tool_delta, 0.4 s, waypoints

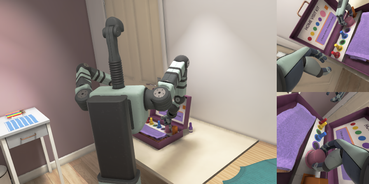R 122 739 1462, 1 100 3, -26 -3 96, 39, tips 12 7 104, 20 60 105, 5 59 105, -8 36 47. L -92 645 1636, 0 100 1, -97 1 -26, 24, tips 13 -21 104, 20 -58 105, 5 -58 105, -9 -34 56. Base. Camera 798, -3 30 95, 99 11 0

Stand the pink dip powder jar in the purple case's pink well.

R501499508500500500485t501519497i499491499m500490496r500500500 L500500500500500500499t500500500i500500500m500500500r500500500 B500500500
